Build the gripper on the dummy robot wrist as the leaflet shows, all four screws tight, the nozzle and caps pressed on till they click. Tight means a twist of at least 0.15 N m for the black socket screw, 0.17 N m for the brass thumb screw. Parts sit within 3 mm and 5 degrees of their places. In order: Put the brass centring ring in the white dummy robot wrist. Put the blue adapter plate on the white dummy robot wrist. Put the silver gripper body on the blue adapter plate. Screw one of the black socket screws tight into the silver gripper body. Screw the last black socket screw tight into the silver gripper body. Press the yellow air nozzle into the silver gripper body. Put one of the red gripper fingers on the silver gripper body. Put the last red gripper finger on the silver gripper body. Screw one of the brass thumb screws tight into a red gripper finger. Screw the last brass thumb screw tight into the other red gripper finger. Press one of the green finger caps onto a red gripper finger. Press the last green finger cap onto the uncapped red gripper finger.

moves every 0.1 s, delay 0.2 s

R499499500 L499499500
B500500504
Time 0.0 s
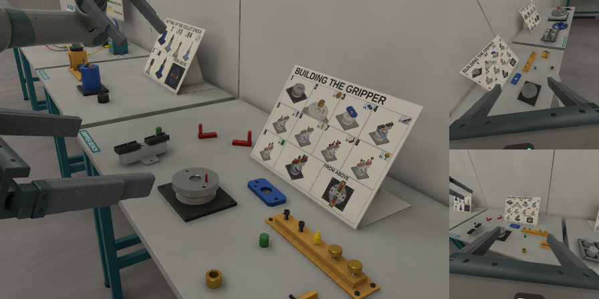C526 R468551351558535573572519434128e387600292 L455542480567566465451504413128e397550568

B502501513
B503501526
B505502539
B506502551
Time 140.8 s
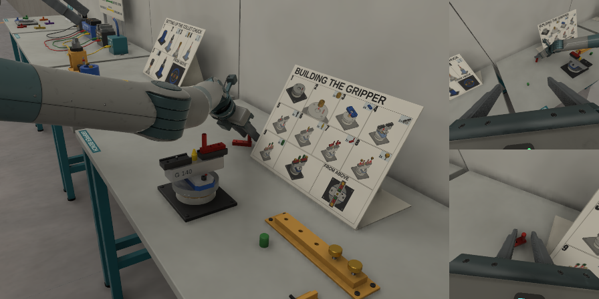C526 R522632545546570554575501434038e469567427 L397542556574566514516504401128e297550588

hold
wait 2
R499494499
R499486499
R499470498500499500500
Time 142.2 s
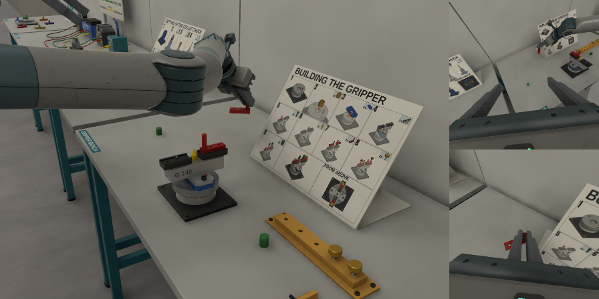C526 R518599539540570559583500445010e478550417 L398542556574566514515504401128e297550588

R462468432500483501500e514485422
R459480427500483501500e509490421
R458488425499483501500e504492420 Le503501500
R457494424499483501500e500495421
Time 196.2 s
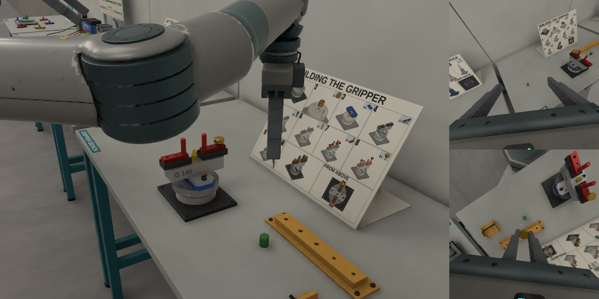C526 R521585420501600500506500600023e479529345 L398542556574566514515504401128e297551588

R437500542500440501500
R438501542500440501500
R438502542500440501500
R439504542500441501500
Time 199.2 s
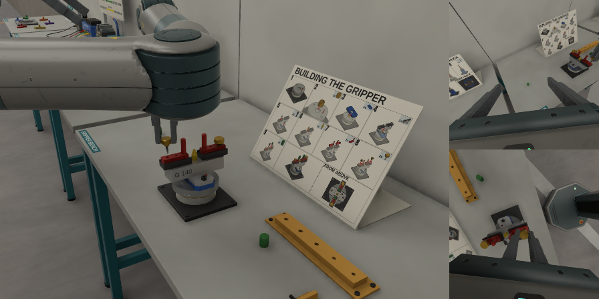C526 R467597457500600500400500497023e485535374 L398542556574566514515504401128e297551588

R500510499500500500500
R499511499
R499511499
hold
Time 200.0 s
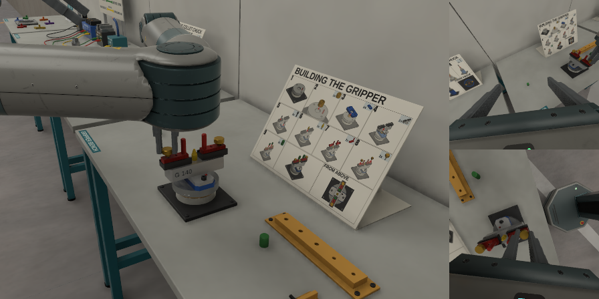C526 R467603457500600500400500497023e485539374 L398542556574566514515504401128e297551588

R499501499500547500500
R499501499500567500500e500501500
R499500499500574500500
R499501499500577500500
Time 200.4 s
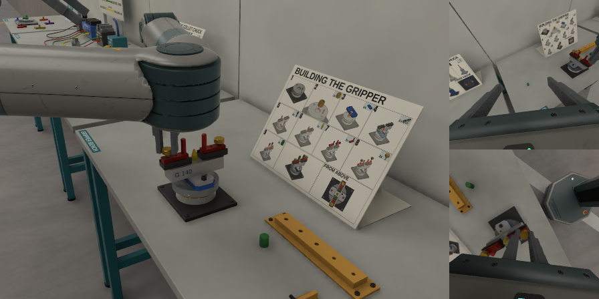C526 R467603457500600500403500523023e485539374 L398542556574566514515504401128e297551588

R499501499500577500500
R499500499500578500500e500501501
R499500499500578500500
R499500499500578500500
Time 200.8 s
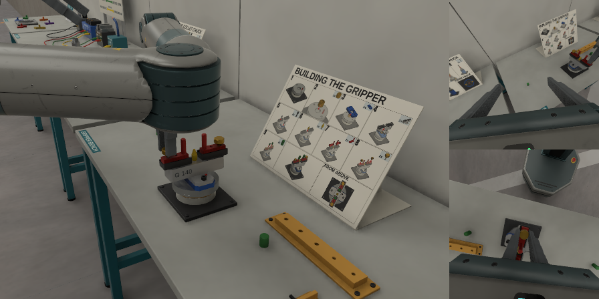C526 R467603457500600500450500587023e485539374 L398542556574566514515504401128e297550588

R499500499499577500500
R499500499499577500500
R499501499499577500500e500502503
R499500499500578500500
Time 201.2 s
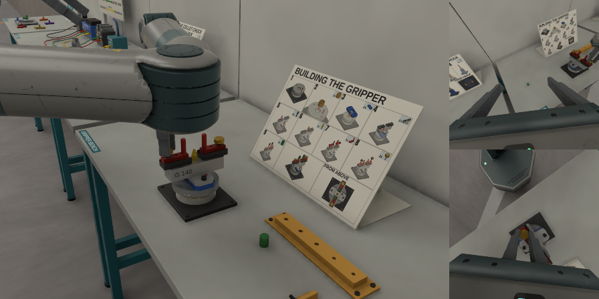C526 R467603457500600500531500595023e485539374 L398542556574566514515504401128e297551588

R499500499500578500500
R499500499500578501500e500501501
R499500499500577501500
R499500499500577500500
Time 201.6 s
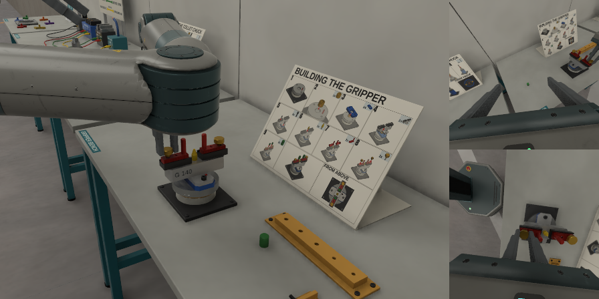C526 R467603457500600500592500540023e485540374 L398542556574566514516504401128e297550588

R499500499500577500500
R499500499500578500500
R499500499500578500500e500502501
R499500499500578500500
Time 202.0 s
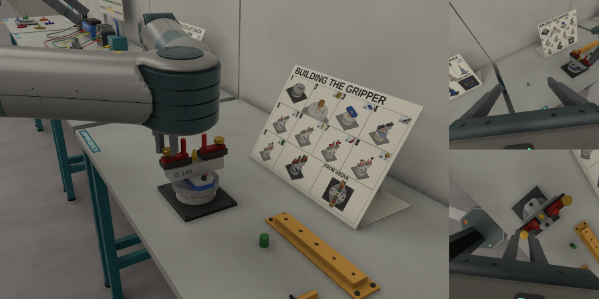C526 R467603457500600500591500459023e485540374 L398542556574566514515504401128e297551588

R499500499500577500500
R499500499500577500500
R499500499500577500500e500501501
R499500499500577500500
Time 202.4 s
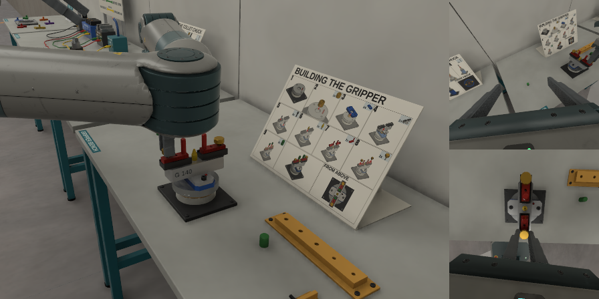C526 R467603457500600500531500405023e485541374 L398542556574566514515504401128e297551588

R499500499500577500500
R499500499500572500500
R499501499500564500515
R499501499500544500506
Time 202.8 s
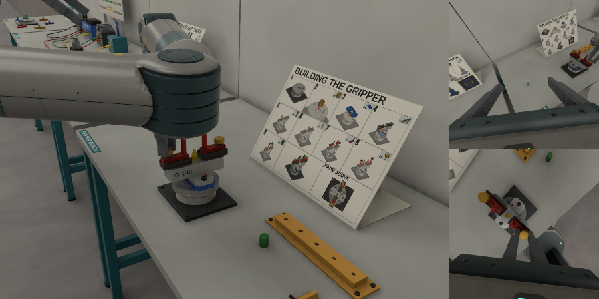C526 R467603457500600500451500413023e485541374 L398542556574566514515504401128e297550588

R500500499500521500500
R500499499500487500500e500497501
R500499499500457500500
R500499499500436500500
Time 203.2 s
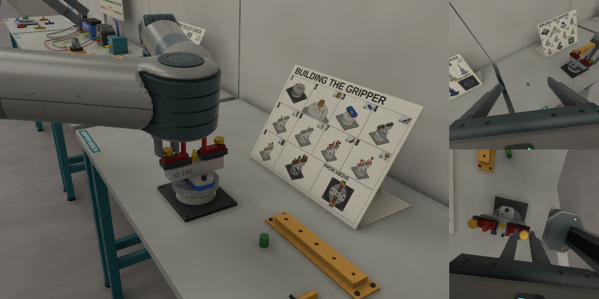C526 R467604457500600500417500444029e485542374 L398542556574566514515504401128e297550588

R499499499501427500500
R499499499501424500500
R500499498501423500500
R500499498500422500500
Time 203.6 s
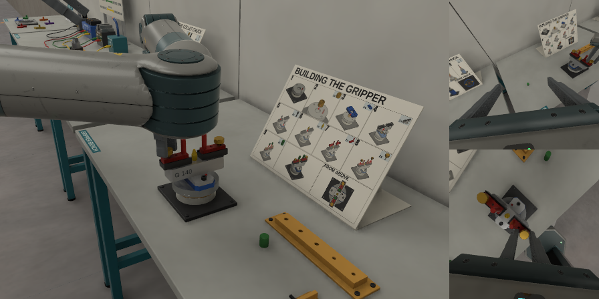C526 R467604457500600500467500406029e485541375 L397542556574566514516504401128e296550588

R500499499500422500500e501496500
R499499499500423500500
R499499499501423500500
R499498499500423500500
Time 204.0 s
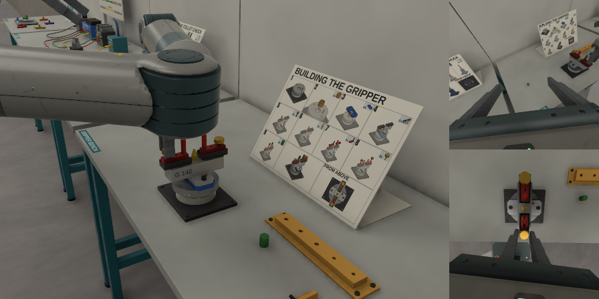C526 R467604457500600500548500412029e485541374 L397542556574566514515504401128e296550588

R500499498500423500500
R500499498500423500500e500499500
R500499499500423501500
R500499499500422501500
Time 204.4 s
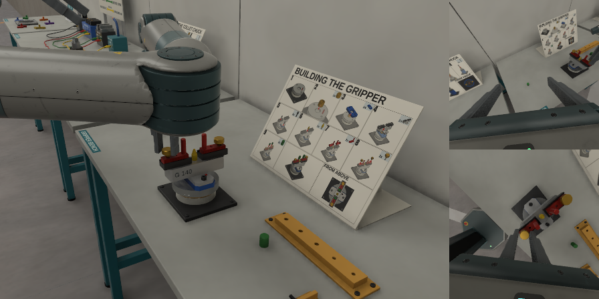C526 R467603457500600500597500477029e485540375 L398542556574566514515504401128e298551588

R499499499500422501500
R499499499501422500500e500498500
R499499499501423500500
R500499498501423500500
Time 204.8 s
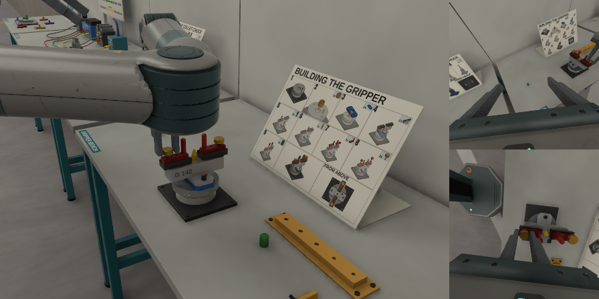C526 R467603457500600499582501557029e485540375 L398542556574566514515504401128e297551588

R500499498500423500500
R500499499500423500500
R500499499500423500500e500498502
R499499499500422500500
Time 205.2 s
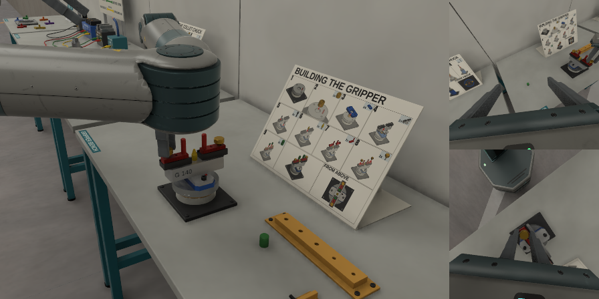C526 R467603457500600500513500599029e485540374 L397542556574566514515504401128e297551588

R499499499500422500500
R499499499500422500500
R500499499500424500500
R500499499500429500500e500499501
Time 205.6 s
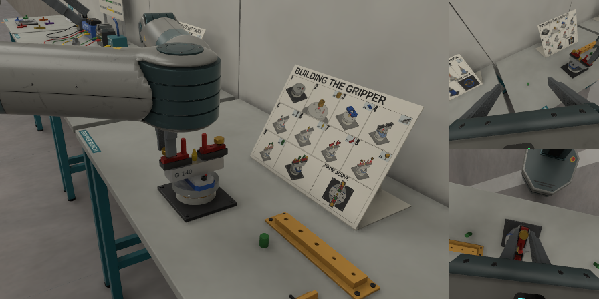C526 R467603457500600500435500576029e485539374 L398542556574566514516504401128e297550588

R500499498500437500500 Le503503501
R499499498500456500500e500498501
R499500498500475500500
hold
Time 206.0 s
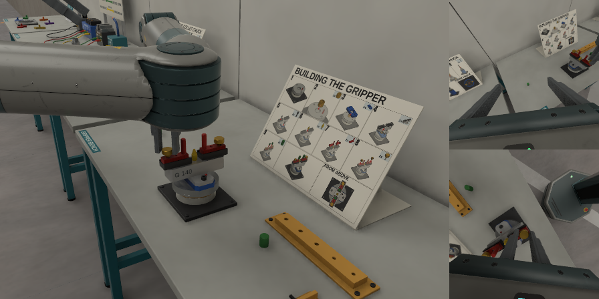C526 R467603457500600500401500511029e485539374 L398542556574566514516504401128e296550588

R500500499501497500471
hold
R499499499
hold
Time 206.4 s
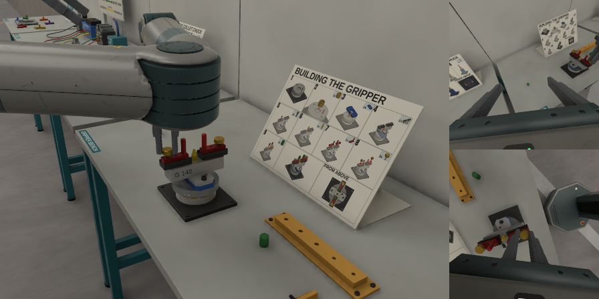C526 R467603457500600500400500497023e485539374 L398542556574566514515504401128e296550588

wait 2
R499499499500523500500
R499500499500547500500
R499500499500566500500e500502502
R499500499500574500500
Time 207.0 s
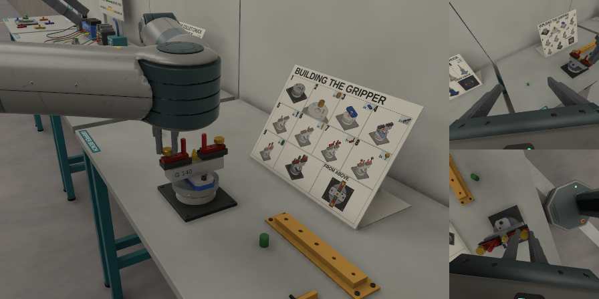C526 R467603457500600500400500506023e485539374 L398542556574566514515504401128e296550588

R499500499500576500500
R499500499500577500500e500500502
R499500499500577500500
R499500499500577500500
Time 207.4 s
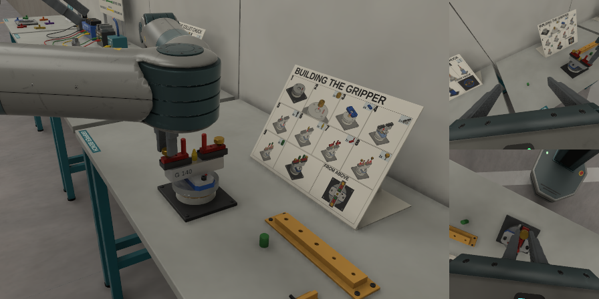C526 R467603457500600500434500575023e485539374 L398542556574566514515504401128e297550588

R499500499500578500500
R499500499500578500500
R499500499500578500500e500501501
R499500499500577500500
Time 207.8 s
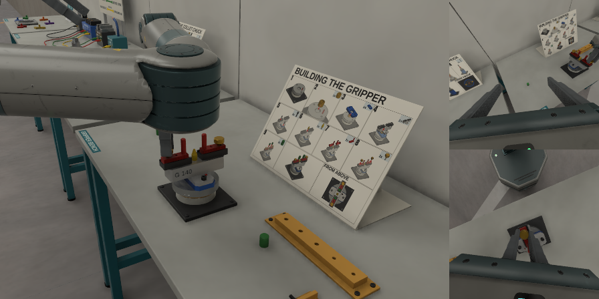C526 R467603457500600500511500599023e485539374 L398542556574566514515504401128e297550588

R499500499500577500500
R499500499500577500500
R499500499500578500500e500501502
R499500499500578500500
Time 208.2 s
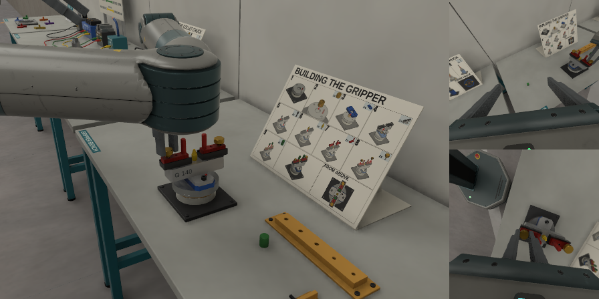C526 R467603457500600500581500558023e485540374 L398542556574566514515504401128e297550588

R499500499500578500500
R499500499500577501500
R499500499500577501500
R499500499500577501500e500501500
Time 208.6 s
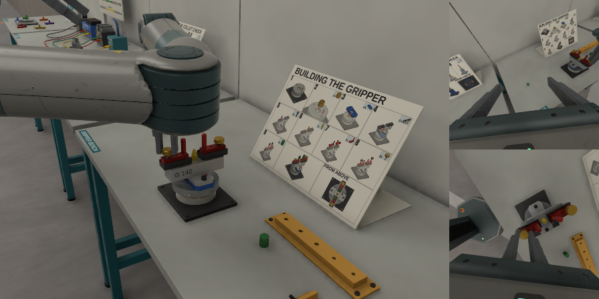C526 R467603457500600500598500479023e485540374 L398542556574566514515504401128e297550588

R499500499500577500500
R499500499500577500500
R499500499500578500500
R499500499500578501500
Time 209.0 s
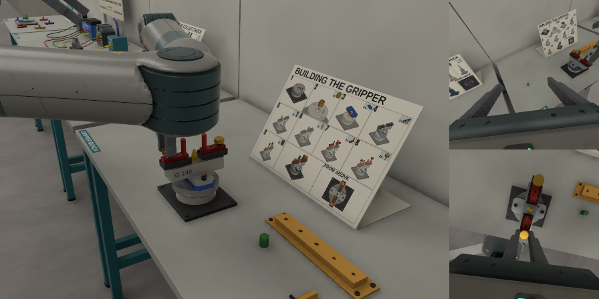C526 R467603457500600500550500413023e485540374 L398542556574566514515504401128e297550588

R499500499500578500500e500503501
R499500499500576500500
R499500499500571500500
R499500499500563500514
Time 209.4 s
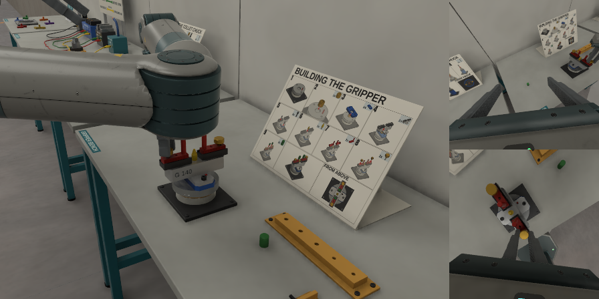C526 R467603457500600500469500405023e485541374 L398542556574566514515504401128e297550588

R499500499500544500506
R500500499500525500500
R500499499
R500499499500500500500e500498501
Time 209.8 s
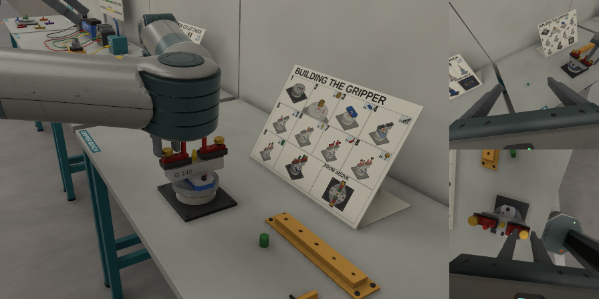C526 R467604457500600500419500442029e485542374 L398542556574566514515504401128e297550588

R500499498500478500500e500497501
R500499498500454500500
R499499499501435500500
R499499499501427500500
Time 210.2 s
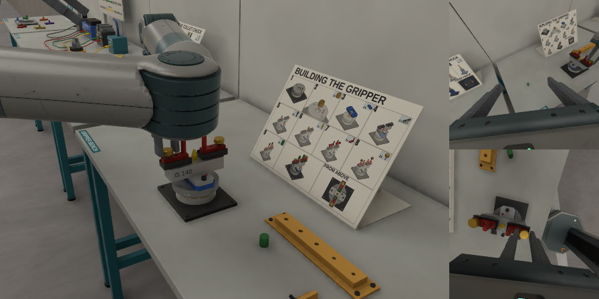C526 R467604457500600500422500438029e485542375 L398542556574566514516504401128e297550588

R499499499501424500500
R500499499500423500500e500498502
R500499499500423500500
R500499499500423500500
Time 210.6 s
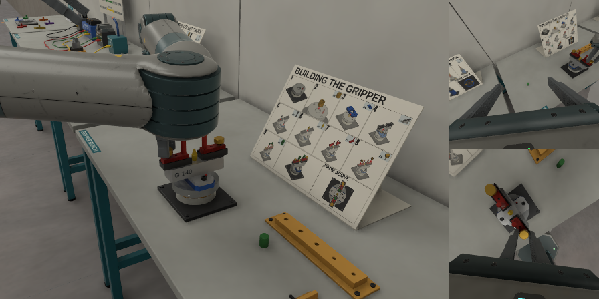C526 R467604457500600500487500401029e485542374 L398542556574566514515504401128e297550588

R499499499500423500500
R499499499500422500500e501497499
R499499499500422500500
R500499499501422500500
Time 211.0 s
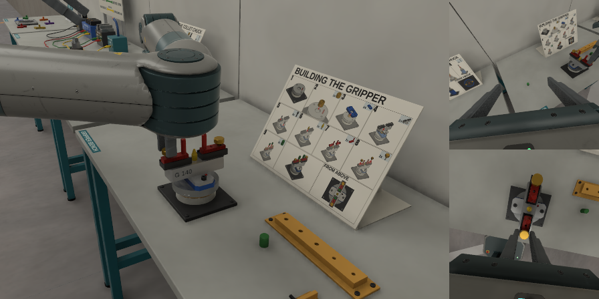C526 R467603457500600500565500424029e485541374 L398542556574566514516504401128e296550588

R500499498500423501500
R500499498500423501500e500497500
R499500498500423500500
R499499499501423500500
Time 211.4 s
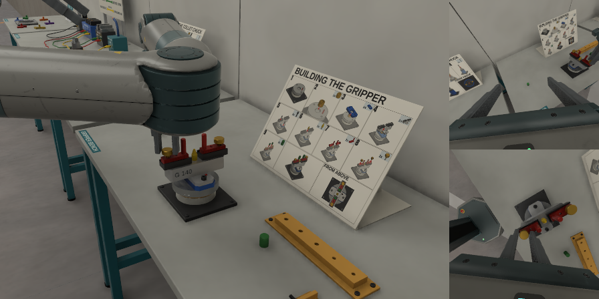C526 R467603457500600500600500498029e485540374 L398542556574566514515504401128e297551588

R499500499501423500500
R500499499500423500500
R500499499500422500500
R500499499500422500500e500499502
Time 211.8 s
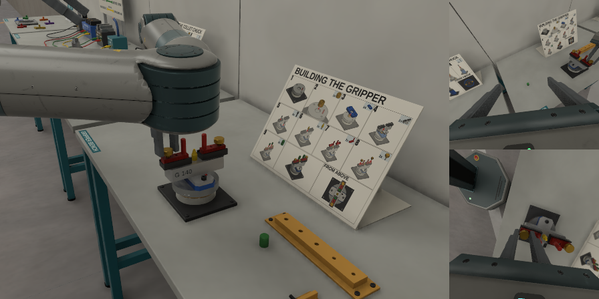C526 R467603457500600500569500572029e485540374 L397542556574566514515504401128e297551588

R499499499500422500500
R499499499500423500500
R499499499500423500500
R500500499500423500500e500498502
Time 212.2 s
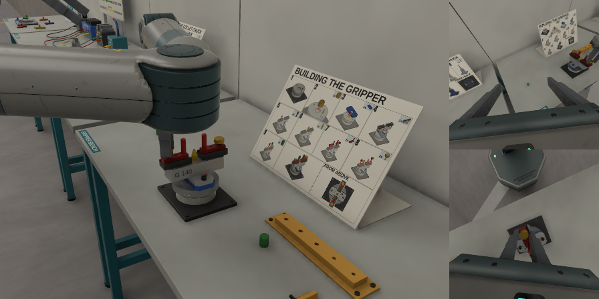C526 R467603457500600500492500600029e485540374 L398542556574566514515504401128e297550588

R500500498500423500500
R500499498500423500500
R499499498500428500500
R499499499500437500500
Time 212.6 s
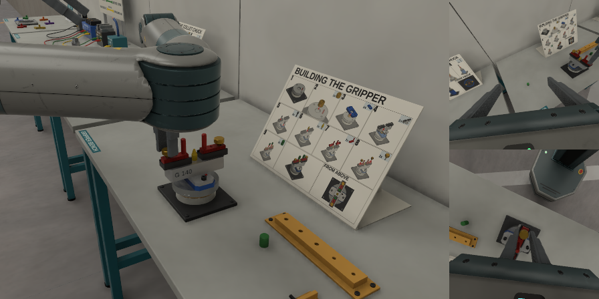C526 R467603457500600500421500561029e485539374 L398542556574566514516504401128e297550588

R500499499500456500500
hold
hold
R499499499500497500471
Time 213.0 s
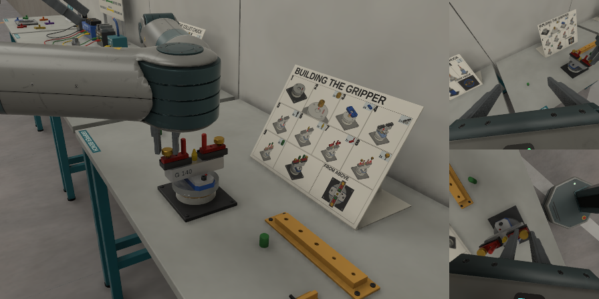C526 R467603457500600500400500502029e485539374 L398542556574566514516504401128e297550588

hold
hold
hold
hold
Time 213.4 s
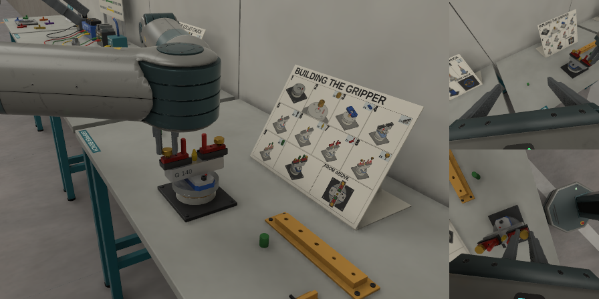C526 R467603457500600499400500497023e485539374 L398542556574566514515504401128e297550588

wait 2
R499500499500523500500
R499500499500546500500e500500500
R499500499500566500500 Le502503501
R499500499500574500500e500500500
R499500499500577500500 Le505503501
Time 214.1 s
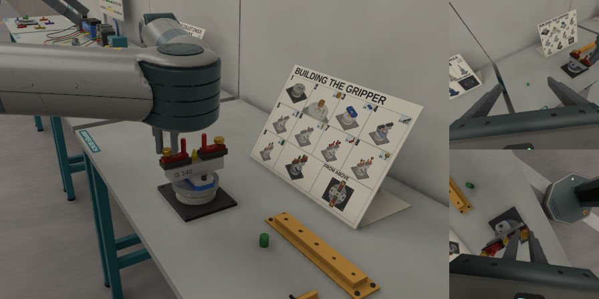C526 R467603457500600500403500523023e485539374 L398542556574566514515504401128e297550588

R499500499500577500500
R499500499500577500500e500501501
R499500499500577500500
R499500499500578500500
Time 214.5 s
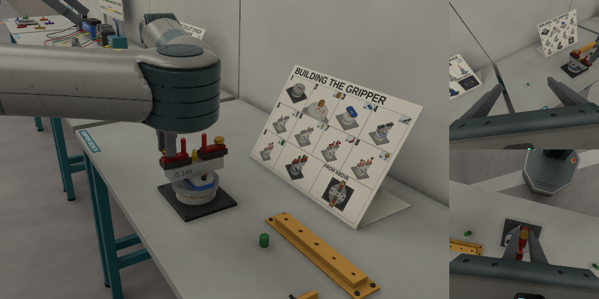C526 R467603457500600500451500587023e485539374 L398543556574566514515504401128e297550588

R499500499500578500500
R499500499500578500500
R499500499499577500500e500502503
R499500499499577500500
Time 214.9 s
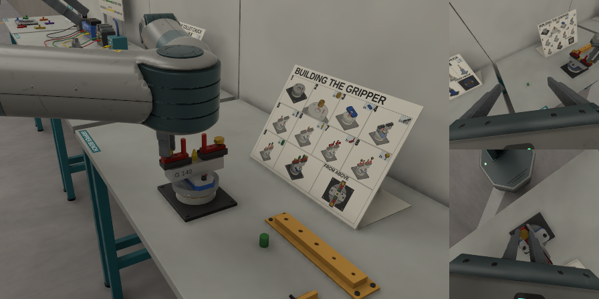C526 R467603457500600500532500595023e485540374 L398542556574566514515504401128e297550588

R499500499499577500500
R499500499500577500500e500499502
R499500499500578500500
R499500499500578500500
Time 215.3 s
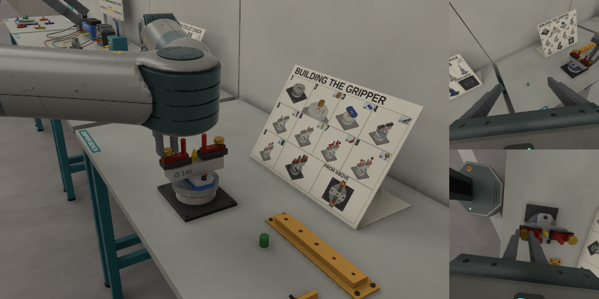C526 R467603457500600500591500540023e485540374 L398542556574566514515504401128e297550588

R499500499500578500500
R499500499500577500500
R499500499500577500500
R499500499500577500500e500501501
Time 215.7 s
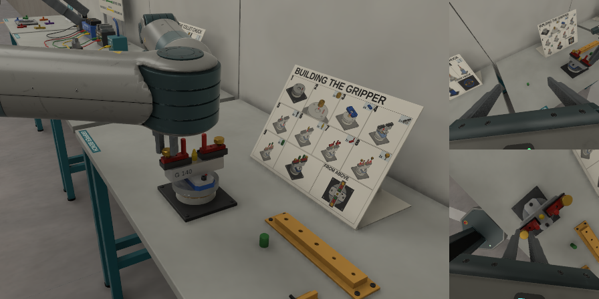C526 R467604457500600500591500459023e485540374 L398542556574566514515504401128e297550588

R499500499500578500500
R500500499500578500500
R500500499500578500500
R500500499500577500500
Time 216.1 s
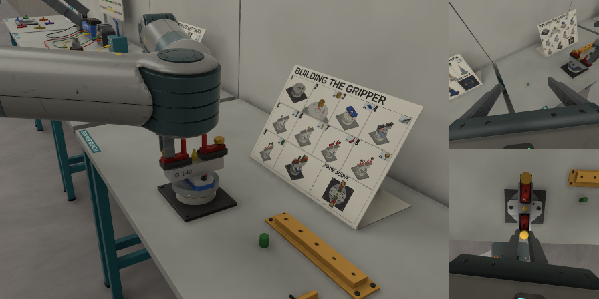C526 R467604457500600500531500405023e485541374 L398542556574566514515504401128e297550588

R500500499500576500500e500502501
R500500499500571500500
R499500499500563500514
R499500499500544500506
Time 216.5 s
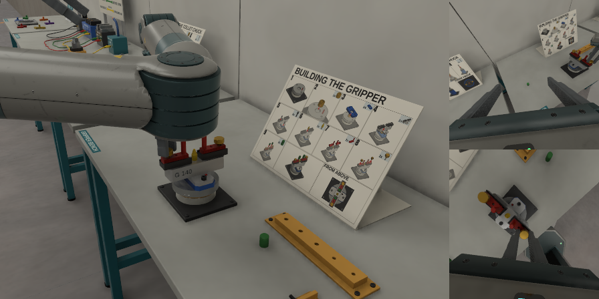C526 R467604457500600500451500413023e485542374 L397542556574566514516504401128e297550588

R499500499500521500500
R500499499500487500500
R500499498500458500500
R500499498500437500500e500498501
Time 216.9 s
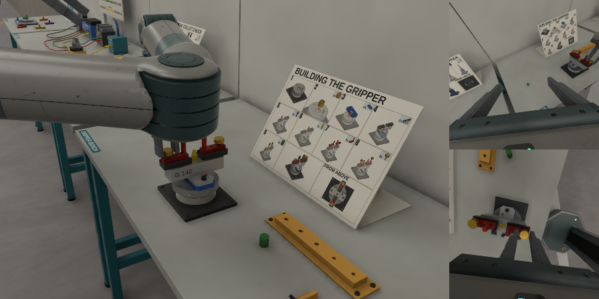C526 R467604457500600500417500444029e485542374 L398542556574566514515504401128e297550588

R500500498500427500500
R499499499500424500500
R499499499501423500500e500497500
R499499499501423500500
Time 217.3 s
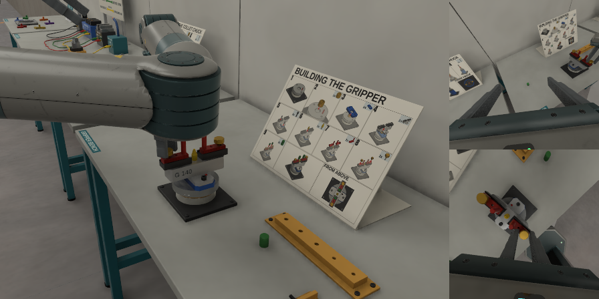C526 R467604457500600500467500406029e485542374 L398542556574566514515504401128e297550588

R500499499501422500500
R500499499500422500500
R500499499500422500500
R499499499500423500500e500498502
